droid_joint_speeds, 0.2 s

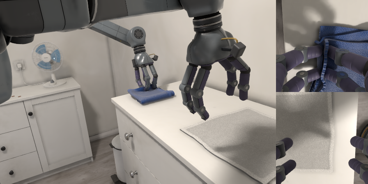R joints 90 -1 -88 72 85 -84 -149, 669 212 1097, 12 11 -99, -73 -66 -16, 99, tips 22 -59 176, 22 59 176, -22 59 176, -22 -59 176. L joints 59 120 -93 93 -54 57 -85, 339 677 976, 22 -20 -96, 71 -64 29, 3, tips 22 14 173, 22 -9 171, -22 -10 171, -22 12 172. Torso joints 727. Camera 673 -338 1313, -34 88 -31, 94 33 -10

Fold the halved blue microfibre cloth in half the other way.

[0.00, 0.00, 0.00, 0.00, 0.00, 0.00, 0.00, 0.34, 0.000, 0.000, 0.000, 0.000, 0.000, 0.000, 0.000, 0.000, 0.000, 0.000, 0.000, 0.000, -0.09, -0.03, 0.13, 0.03, -0.13, 0.04, 0.17, 1.00, 0.000, -0.008, -0.008, 0.000, 0.014, -0.008, 0.000, 0.011, -0.009, 0.000, -0.010, -0.010, 0.000]
